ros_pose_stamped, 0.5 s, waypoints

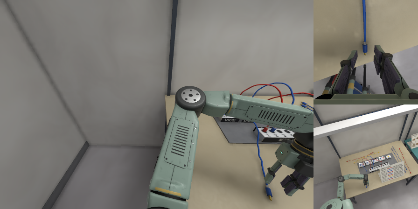R 418 -425 67, -19 9 -98, -45 -89 0, 40. Base. Camera 244 3 516, 82 2 -57, 3 -100 0
pose: {position: {x: 0.4180, y: -0.4254, z: 0.0667}, orientation: {x: -0.968, y: 0.230, z: 0.101, w: 0.022}}
gripper: {position: 0.0396}
base: {forward: 0.0000, left: 0.0000, turn_left: 0.000}

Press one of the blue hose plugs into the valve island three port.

pose: {position: {x: 0.4210, y: -0.4240, z: 0.0376}, orientation: {x: -0.970, y: 0.222, z: 0.101, w: 0.022}}
gripper: {position: 0.0226}
